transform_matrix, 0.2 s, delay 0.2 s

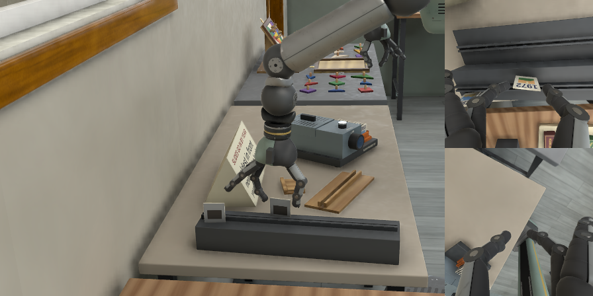R 350 -410 193, 0 0 -100, -72 -70 0, 27, tips 0 -23 145, 23 99 132, 0 21 147, -23 103 129. L 343 633 112, 7 0 -100, -100 -5 -7, 57, tips 0 51 145, 23 -103 128, 0 -23 146, -23 -103 128. Base. Camera -139 1845 702, 42 -84 -34, -90 -43 -6
right matrix: 0.699 -0.715 0.003 0.350 -0.715 -0.699 0.000 -0.410 0.002 -0.002 -1.000 0.193; gripper: 0.027; thumb: 0.000 -0.023 0.145; index: 0.023 0.099 0.132; middle: 0.000 0.021 0.147; ring: -0.023 0.103 0.129
left matrix: 0.049 -0.996 0.072 0.343 -0.999 -0.048 0.005 0.633 -0.001 -0.072 -0.997 0.112; gripper: 0.057; thumb: 0.000 0.051 0.145; index: 0.023 -0.103 0.128; middle: 0.000 -0.023 0.146; ring: -0.023 -0.103 0.128
base: 0.000 0.000 0.000

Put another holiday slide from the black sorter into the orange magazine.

right matrix: 0.699 -0.715 0.004 0.350 -0.715 -0.699 0.001 -0.410 0.002 -0.004 -1.000 0.193; index: 0.023 0.102 0.130
left matrix: 0.048 -0.996 0.072 0.343 -0.999 -0.048 0.005 0.633 -0.002 -0.072 -0.997 0.111; gripper: 0.043; thumb: 0.000 0.046 0.145; index: 0.023 -0.104 0.128; middle: 0.000 -0.013 0.144; ring: -0.023 -0.104 0.128
